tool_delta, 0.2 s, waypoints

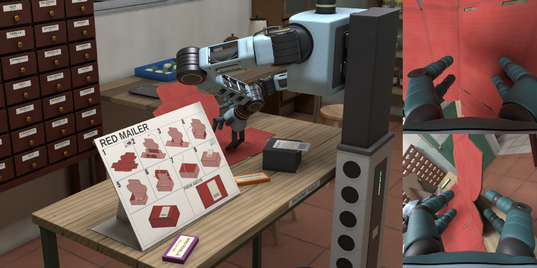R 88 642 2158, -78 25 -57, -29 65 70, 49, tips 19 -33 131, 19 33 131, -19 33 131, -19 -32 131. L 69 690 1957, -43 76 48, 57 65 -51, 72, tips 18 53 129, 19 -35 131, -19 -35 131, -19 49 131. Base. Camera 739, 0 33 94, 100 1 0

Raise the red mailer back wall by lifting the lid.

R477492475484487481501t500500500i500500500m500500500r500500500 L484497502483512495517t500508498i500496500m500496500r500515496 B500500500
